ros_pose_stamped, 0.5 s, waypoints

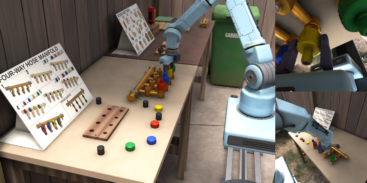R 484 -144 72, 1 1 -100, -43 -90 -1, 43. Camera 204 1311 662, 27 -86 -44, -95 -30 0
pose: {position: {x: 0.4835, y: -0.1439, z: 0.0719}, orientation: {x: -0.975, y: 0.222, z: -0.004, w: 0.004}}
gripper: {position: 0.0425}

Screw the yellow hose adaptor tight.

pose: {position: {x: 0.4841, y: -0.1422, z: 0.0718}, orientation: {x: -0.976, y: 0.220, z: -0.003, w: 0.003}}
gripper: {position: 0.0289}
